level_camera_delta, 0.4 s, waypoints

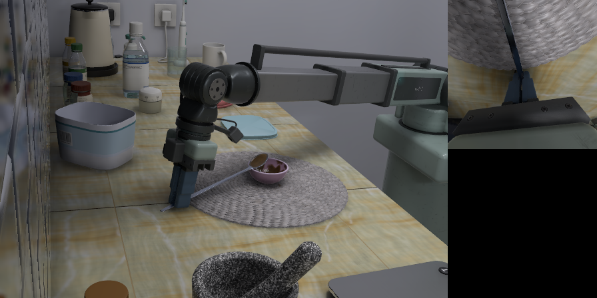R -52 473 919, -15 98 -12, 63 0 -77, 8. Camera 1397, 2 37 93, 100 -6 0

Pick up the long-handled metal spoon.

R498487499500499501492
